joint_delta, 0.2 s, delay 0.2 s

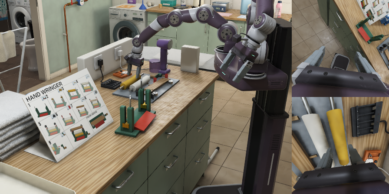R joints 24 55 34 42 -3 39 102, 564 -423 79, 14 -10 -99, 82 -55 17, 51. L joints 73 -10 0 141 39 49 95, 232 376 364, 49 -5 -87, 20 -97 16, 94. Torso joints 850. Base. Camera 704 1646 836, -10 -91 -40, -99 10 0

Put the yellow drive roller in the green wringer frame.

R501583474452502485495500 L501500500500500501499500 B500500500
